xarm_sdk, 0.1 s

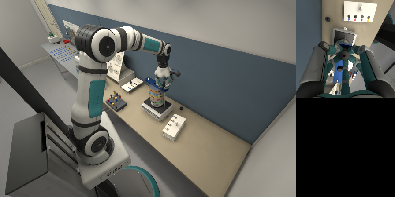R 564 191 1108, 0 -1 -100, -87 48 0, 23, tips 0 -28 145, 20 -6 147, 9 12 144, -9 12 144, -21 -6 147. Base. Camera 139 -397 1696, 33 64 -69, 85 -53 -9
arm.set_servo_cartesian([563.7, 191.4, 1108.3, 180.0, -0.4, -119.0])
arm.set_gripper_position(123)
arm.move_thumb(0.0, -28.3, 145.2)
arm.move_index(20.3, -5.7, 146.5)
arm.move_middle(8.6, 12.1, 144.4)
arm.move_ring(-9.2, 12.0, 144.4)
arm.move_little(-20.6, -6.1, 146.6)
base.move(0.0, 0.0, 0.0)

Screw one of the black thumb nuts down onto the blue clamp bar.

arm.set_servo_cartesian([567.0, 193.3, 1108.2, 180.1, 0.1, -146.1])
arm.set_gripper_position(43)
arm.move_thumb(0.0, -16.6, 139.8)
arm.move_index(-1.7, -7.5, 134.7)
arm.move_middle(5.6, 6.1, 140.4)
arm.move_ring(-4.9, 5.7, 140.3)
arm.move_little(2.3, -7.1, 133.6)
